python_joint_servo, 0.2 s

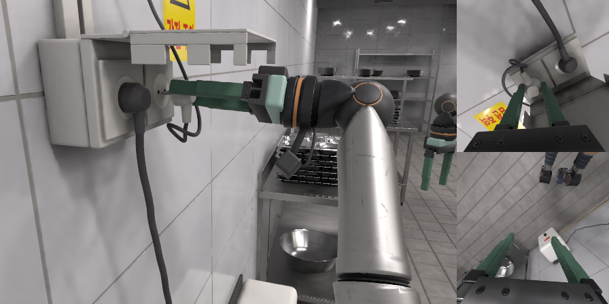R joints 139 28 -126 68 -48 100 -151, 484 -232 1152, 0 0 -100, 0 100 0, 80. L joints 156 74 -99 98 -142 83 -165, 405 570 1450, 72 69 5, -64 64 42, 34. Torso joints 298. Camera -30 747 1494, 84 -47 -26, -49 -87 1
right.servo_j([2.429, 0.488, -2.195, 1.179, -0.846, 1.739, -2.629])
right.gripper.move(0.080)
left.servo_j([2.722, 1.290, -1.720, 1.711, -2.476, 1.454, -2.880])
left.gripper.move(0.034)
torso.move(0.298)

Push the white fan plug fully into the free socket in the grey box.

left.servo_j([2.715, 1.288, -1.722, 1.699, -2.479, 1.440, -2.880])
left.gripper.move(0.000)
